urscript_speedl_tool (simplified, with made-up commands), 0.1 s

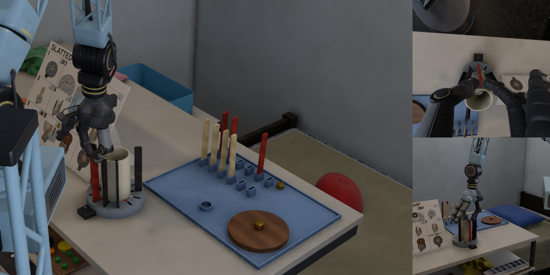R -245 869 1384, -6 100 6, -67 -8 73, 8, tips 0 -17 175, 30 108 170, 0 14 177, -30 97 176. Base. Camera 1053, 3 51 86, 100 -5 0

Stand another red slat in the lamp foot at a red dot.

speedl(in_tool([-0.001, 0.003, -0.029, 0.00, 0.00, 0.00]), a=5)
rq_move(240)
set_thumb([0.000, -0.007, 0.013])
set_index([0.000, 0.067, -0.055])
set_middle([0.000, 0.000, 0.000])
set_ring([0.000, 0.015, -0.006])
set_base([0.000, 0.000, 0.00])
